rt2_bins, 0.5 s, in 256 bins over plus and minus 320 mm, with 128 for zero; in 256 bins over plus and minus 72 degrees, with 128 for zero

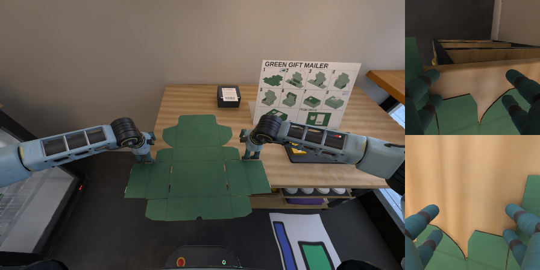R 522 -192 833, 37 2 -93, -93 -2 -37, 80, tips 19 -48 131, 19 48 131, -19 48 131, -19 -48 131. L 508 229 832, 37 2 -93, 93 3 37, 80, tips 19 48 131, 19 -48 131, -19 -48 131, -19 47 131. Base. Head 0 50. Camera 130 0 1379, 64 0 -77, 0 -100 0

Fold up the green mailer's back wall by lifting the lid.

0 128 128 131 128 128 128 71 128 128 128 128 125 128 128 125 128 128 128 128 129 128 131 128 128 128 71 128 128 128 128 131 129 128 131 128 128 128 128 128 128 128 128 128
